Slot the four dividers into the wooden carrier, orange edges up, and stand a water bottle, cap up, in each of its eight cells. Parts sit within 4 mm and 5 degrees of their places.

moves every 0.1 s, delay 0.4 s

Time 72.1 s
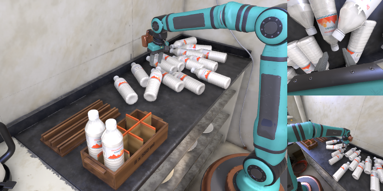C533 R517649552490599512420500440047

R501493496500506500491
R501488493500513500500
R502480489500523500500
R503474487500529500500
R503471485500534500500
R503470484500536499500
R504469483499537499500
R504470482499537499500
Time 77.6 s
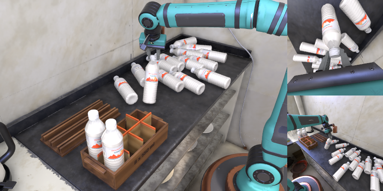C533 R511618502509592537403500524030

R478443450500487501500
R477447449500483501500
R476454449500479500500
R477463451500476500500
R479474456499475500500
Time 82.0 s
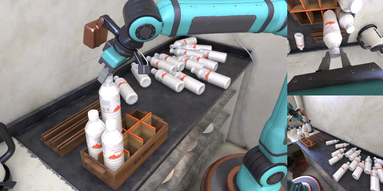C533 R469592407451583527451499413030

R503533500
R503519500
hold
hold
hold
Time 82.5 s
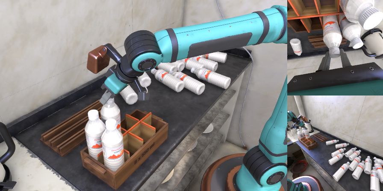C533 R469612407450582528451500413030

hold
R501500501500500500520
hold
hold
hold
R502496500
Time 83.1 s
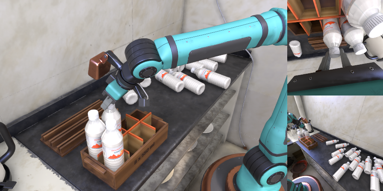C533 R469615407450582528451500413030

R504482499
R507466500500500500497
R512453509500501500500
R517450523499502500500
R521468544499504499500
R524491563499505499500
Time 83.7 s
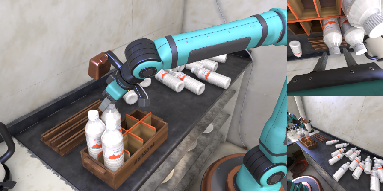C533 R470615407450582528451500413050

R525511575499507498500
R526521581499507498500
R527525583499508498500
R527526584499508498500
R527526584499508498500
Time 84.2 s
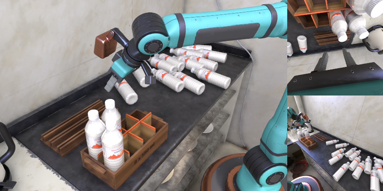C533 R475601417452583528448499414047

R526527585499507498500
R527527584499507498500
R527527585500507498500
R527527584500508498500
R526527584500508498500
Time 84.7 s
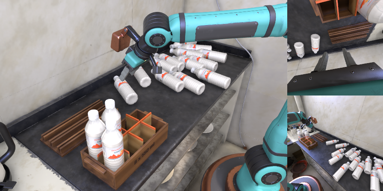C533 R484610447457585531441499420047

R526527584499508498500
R526527584499508498500
R527526585499508498500
R526527584499508498500
R527527584499508498500
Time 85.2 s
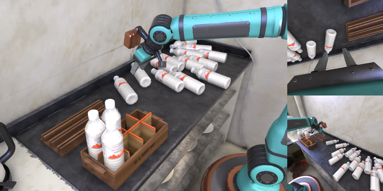C533 R494620478462586533434499425047

R526527584499508498500
R526528584499507498500
R526528584500507498500
R526530582500506499500
R525532578500505499500
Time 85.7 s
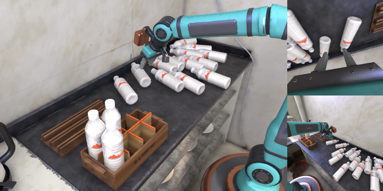C533 R503630509467588534427499432047

R521531566
R517527553
R511519534
hold
hold
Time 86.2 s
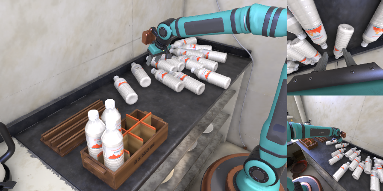C533 R512641539471589535421499438047

hold
hold
hold
hold
hold
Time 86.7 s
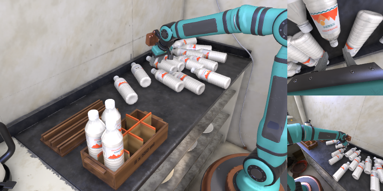C533 R517649553472589536420499439047

R500498497
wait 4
R499511500
R498523502500501500500
R497535503
R496539504
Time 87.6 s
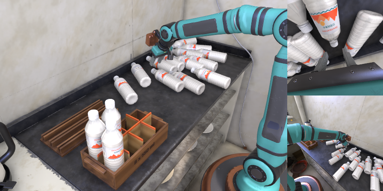C533 R517649553472589536420500439047

R496536504
R497530503
R499520501
hold
R500503500
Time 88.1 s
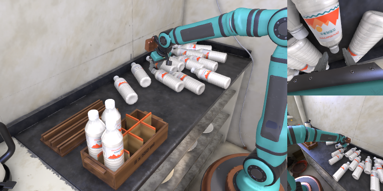C533 R516659554473589536420500440047

hold
R500499499500500500480
hold
hold
hold
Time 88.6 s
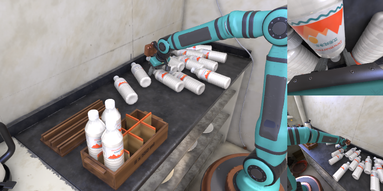C533 R515665555473589536420500440047

R501496498
R502482496
R505466493
R509447488
R513435482
R518430476
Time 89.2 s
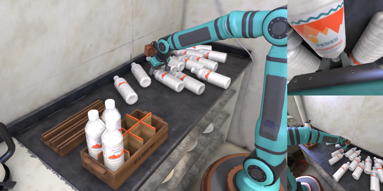C533 R515665555473589536420500440031

R522429470
R527433465
R530437460
R534444455
R537449450
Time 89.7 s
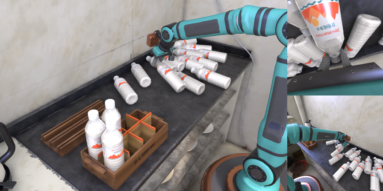C533 R519646550473589536420500440031

R541458446
R544465442
R546475440
R545479439500500500490
R538472446
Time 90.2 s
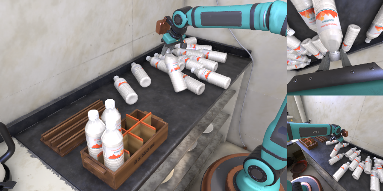C533 R530625535473589536420500440031

R527460453
R509448458499498500500
R493443458500497500500
R481443453500495500500
R475445450500494500500
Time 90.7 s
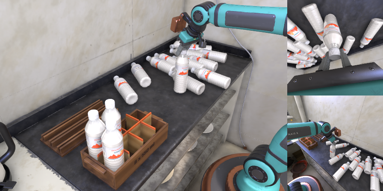C533 R546615513472589537420500440030

R471451444500493500500
R468458440500492500500
R465469436500491500500
R463478433499489501500
R462487431499489501500
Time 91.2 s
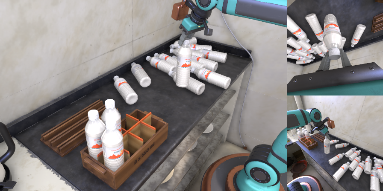C533 R542596497471589535423500437030

R462492430499488500500
R462496429500488500500
R462497429500488500500
R462497428500488500500
R462497429500488500500
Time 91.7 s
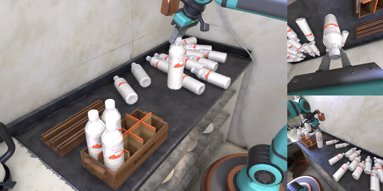C533 R528587474467589531431500428030

R461498428499488500500
R461498429499488500500
R462498428499488500500
R462498428500489500500
R462498428500490500500
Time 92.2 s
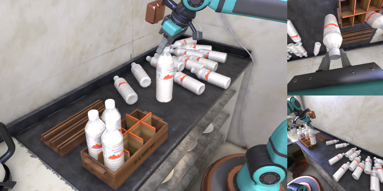C533 R514586448463589527442501418030

R462499429500492500500
R462499429500494500500
R463500431500495500500
R467500438
R473500449
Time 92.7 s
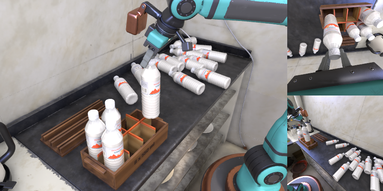C533 R500587422460589521454500411030

R483499466
R491499481
R497498492
hold
hold
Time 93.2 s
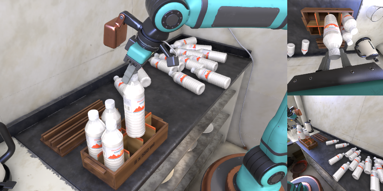C533 R487587399459589519458501409030

hold
hold
hold
R503497501
R503497502
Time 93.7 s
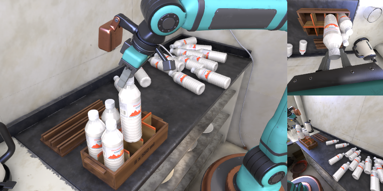C533 R485588396459589519459500409030

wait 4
R498505501500500502500
R495513500501500503500
R494522500501500503500
R496529500
R499539501500500501500
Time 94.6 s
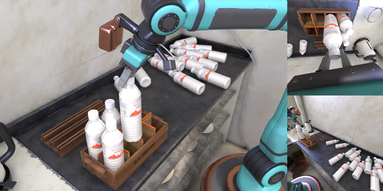C533 R485588396459589519459500409030

R501548501
R502553501
R502552500
R502542500
R503531500
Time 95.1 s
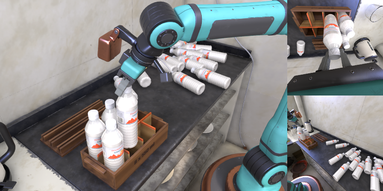C533 R483596396456588520459500409030

R503517501
hold
R502501500
hold
R501499500
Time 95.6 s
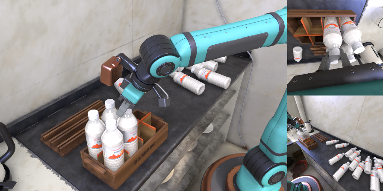C533 R483615396456588519459499409030

hold
R502497500
hold
hold
hold
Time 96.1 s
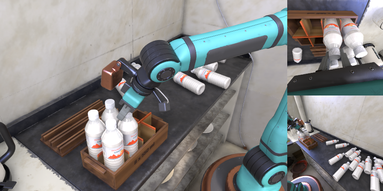C533 R483617396456588520459500409030

R501499501500500500520
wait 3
R502498500
R504485499
R506469499500500501488
R512455508500501500500
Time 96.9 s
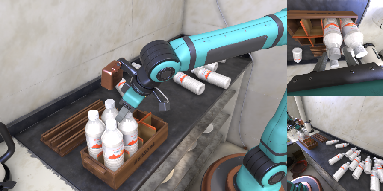C533 R483617396456588520459500409050

R518450522500502500500
R525465543500505500500
R529486562499506500500
R531507576499508499500
R532518583500508499500
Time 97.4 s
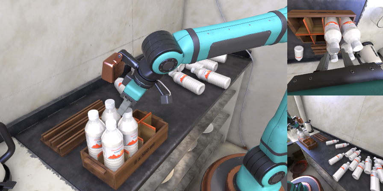C533 R484609397456588520458500409038

R533522585500508499500
R533524585500508499500
R533524586500509499500
R533525586501509499500
R533525586501509499500
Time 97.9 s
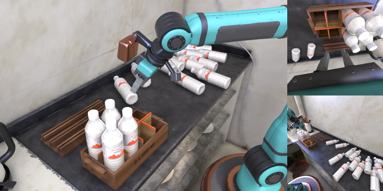C533 R495606420458588522451499413038

R533525585501509499500
R533524586500509500500
R533525586500509499500
R533524586501509500500
R533525586501509499500
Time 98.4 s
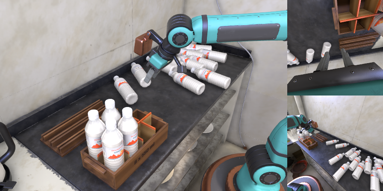C533 R507616452462589526442499418038

R533524586501509499500
R533525586501509499500
R533525586500509499500
R533525586500509499500
R533525586500508499500
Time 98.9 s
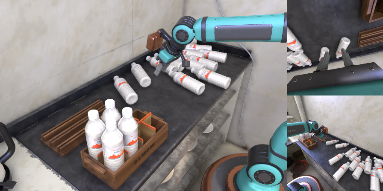C533 R518625483466589529434499425038

R532526586501508499500
R532528584501507499500
R531531582501506499500
R528531571
R523528558
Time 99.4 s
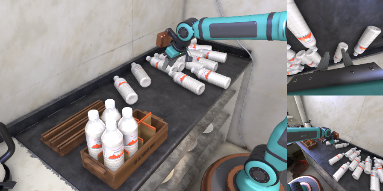C533 R530635515470590531426499433038

R516520539501502500500
R510512522
R505505509
hold
hold
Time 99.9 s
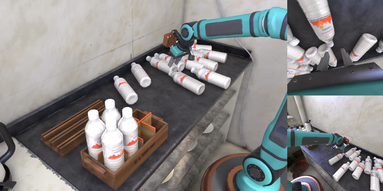C533 R540646542472590533422499437038

hold
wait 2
R500499499
R499499498
hold
hold
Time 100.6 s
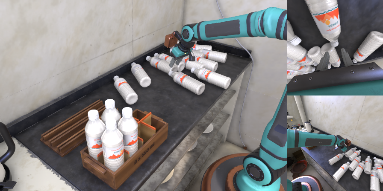C533 R542648546472590534422500438038

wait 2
R499511500500500500505
R498523501
R497535503
R496539504
R496536504
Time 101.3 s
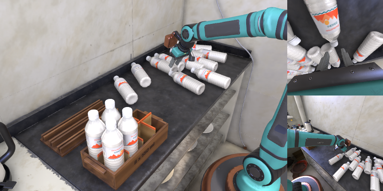C533 R542648546473590534422500438039

R497531503
R498520502
hold
hold
hold
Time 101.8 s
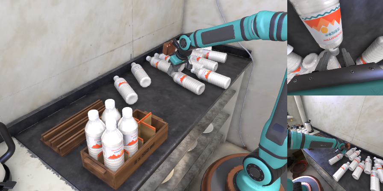C533 R540661547473590534422500438043

hold
R500499499500500500484
hold
hold
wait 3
R502490498
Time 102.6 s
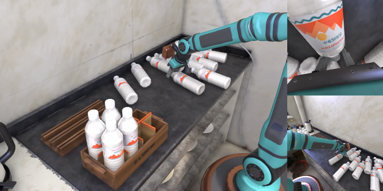C533 R540665548473590534422500438043

R504474495
R508455491
R512439485
R517430478
R521428473
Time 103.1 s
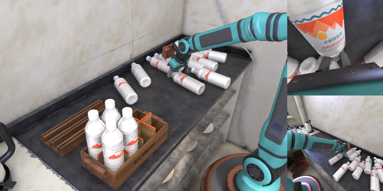C533 R540664548473590534422499438031

R526430467
R530434461
R535440456
R539446451
R542454447
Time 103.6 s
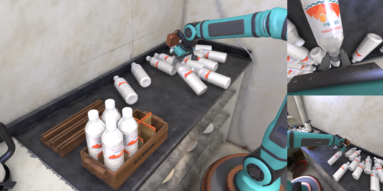C533 R545643541473590534422500438031

R545462443
R547470440
R549479438
R542476443500500499490
R528463453
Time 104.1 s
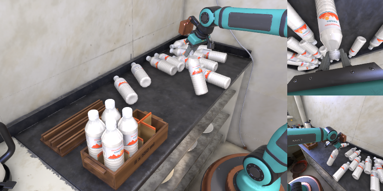C533 R558622525472590534422500438030

R506449462499499499500
R485441466
R469441464499497500500
R459444461500496501500
R453450458500495501500
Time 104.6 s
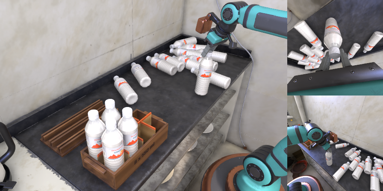C533 R573612504473590535422500438030

R448458454500495501500
R444469451500494501500
R441479449500493501500
R439488447500492501500
R438493446500492501500
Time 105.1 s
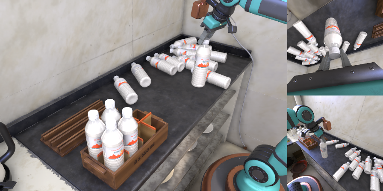C533 R561593491472590533424500435030

R438496445499492500500
R438497445499492500500
R438498445499492500500
R438497445500492501500
R438498445500492501500
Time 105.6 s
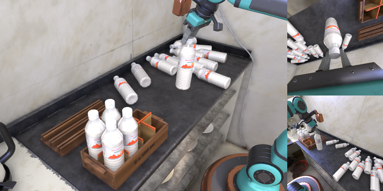C533 R539587472469590531430500429030

R438497445500492501500
R438498445499493500500
R438499445500494500500
R438500445500495500500
R438500445
